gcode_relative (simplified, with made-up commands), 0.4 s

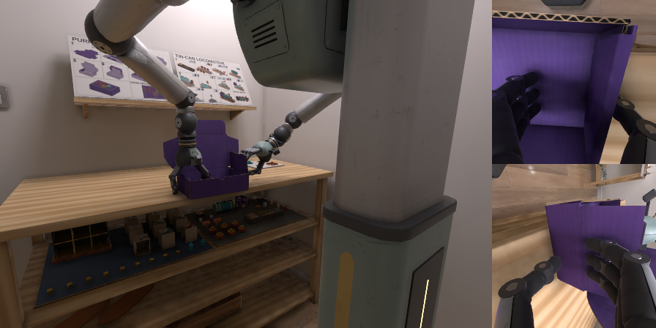R 498 -147 869, 2 83 -56, 3 56 83, 32, tips 0 -26 145, 23 24 147, 0 24 147, -23 24 147. L 519 80 818, 0 -3 -100, 8 100 -3, 90, tips 0 54 145, 23 -53 146, 0 -53 146, -23 -53 146. Base. Camera -278 398 1059, 80 -57 -18, -58 -82 1

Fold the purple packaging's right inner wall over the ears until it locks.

T1 G91 G1 X6.0 Y25.4 Z8.4 A-5.2 B0.2 C-1.3 S33.4
T1 M100 (index) 0.0 1.0 -0.2
T2 G91 G1 X0.2 Y-0.1 Z-0.1 A0.0 B0.0 C0.0 S90.0
T2 M100 (thumb) 0.0 1.0 -1.1
